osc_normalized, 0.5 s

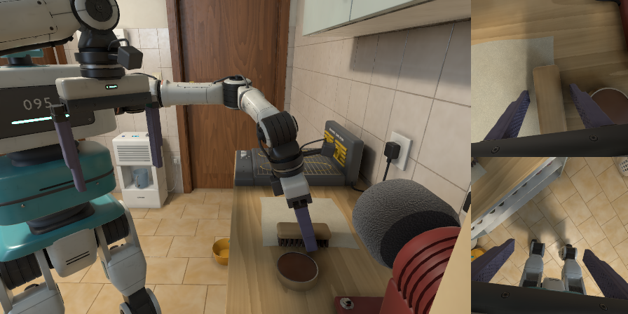R 366 72 213, 0 0 -100, 0 -100 0, 128. L 579 381 26, 21 22 -95, 70 -71 -1, 75. Camera 820 -72 408, -67 64 -37, 69 72 -1

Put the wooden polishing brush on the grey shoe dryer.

[0.000, 0.000, 0.000, 0.000, 0.000, 0.000, -1.00, -0.004, -0.003, -0.015, 0.000, 0.000, 0.000, 0.45]
